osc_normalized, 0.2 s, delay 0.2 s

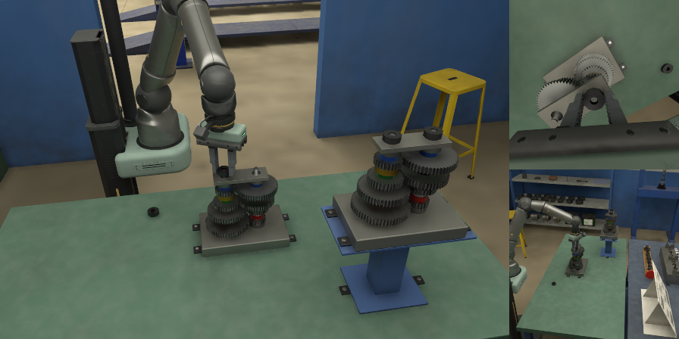R 225 -473 217, 0 0 -100, -88 47 0, 33. Base. Camera 170 -1362 797, 12 83 -55, 99 -16 -2

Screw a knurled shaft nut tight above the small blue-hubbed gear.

[0.000, 0.000, 0.000, 0.001, 0.000, -0.666, 1.00, 0.000, 0.000, 0.000]
